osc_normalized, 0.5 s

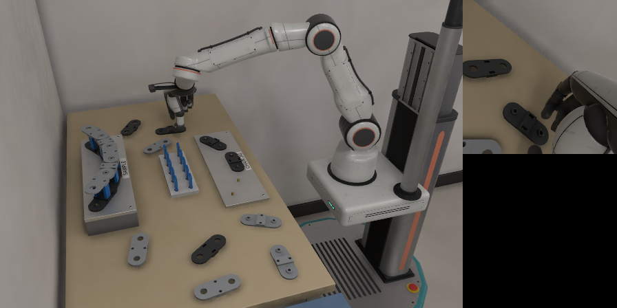R 634 -281 43, 1 1 -100, 8 -100 -1, 30, tips 23 31 156, 23 102 158, 9 62 105, -14 57 94, -30 55 84. Base. Camera 809 1116 828, -22 -81 -55, -96 27 0

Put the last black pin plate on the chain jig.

[0.090, -0.155, -0.132, 0.008, 0.003, -0.169, 0.57, 0.000, 0.000, 0.000, 0.000, 0.000, 0.000, 0.000, 0.000, 0.000, 0.000, 0.000, 0.000, 0.000, 0.000, 0.000, 0.000, 0.000, 0.000]
